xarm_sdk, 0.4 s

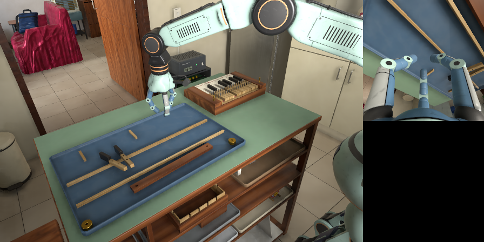R 557 391 938, 2 -1 -100, -23 97 -1, 33, tips 0 -24 146, 21 12 146, -21 12 147. Base. Camera -158 784 1415, 70 -46 -55, -57 -82 -5
arm.set_servo_cartesian([556.9, 391.5, 937.5, -179.4, 0.8, -166.7])
arm.set_gripper_position(195)
arm.move_thumb(0.0, -24.2, 146.4)
arm.move_index(21.1, 12.1, 146.3)
arm.move_middle(-21.1, 12.4, 146.5)
base.move(0.0, 0.0, 0.0)

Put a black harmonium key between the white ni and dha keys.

arm.set_servo_cartesian([555.3, 400.0, 937.7, -179.6, 0.8, -166.7])
arm.move_thumb(0.0, -24.0, 146.3)
arm.move_index(22.0, 12.8, 147.1)
arm.move_middle(-20.9, 11.8, 146.0)
